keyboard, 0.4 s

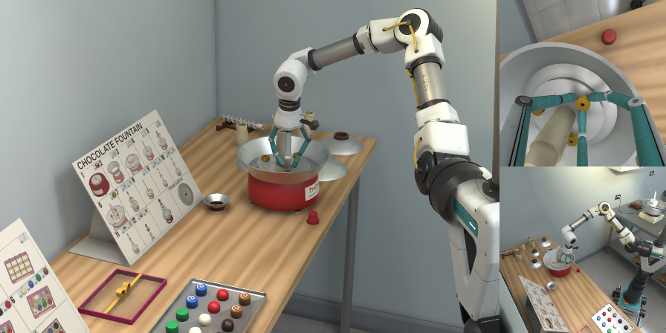R 112 950 2080, 1 98 20, -90 9 -42, 23, tips 0 -18 198, 15 9 198, -16 8 199. Base. Camera 1078, 0 42 91, 100 0 0

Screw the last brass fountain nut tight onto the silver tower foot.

> d1 q39 thumb 0 -1 1 index 3 2 1 middle -4 3 1
